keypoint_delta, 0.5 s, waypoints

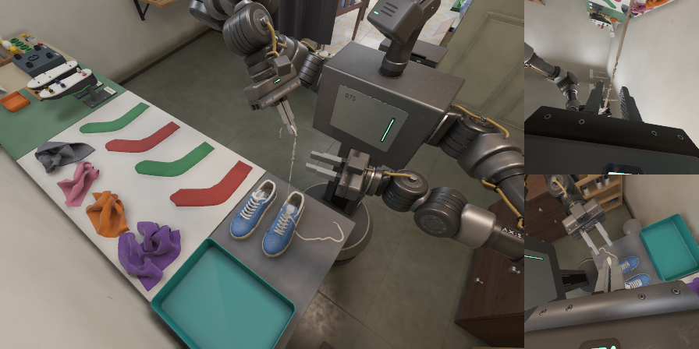R 45 397 394, 39 82 -43, -74 0 -67, 1. L 104 481 362, -91 1 42, -42 0 -91, 30. Base. Camera 920, -4 83 56, 100 4 0

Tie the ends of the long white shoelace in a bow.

R500500499497499498504499504 L499498500500498500500498500 B500500501
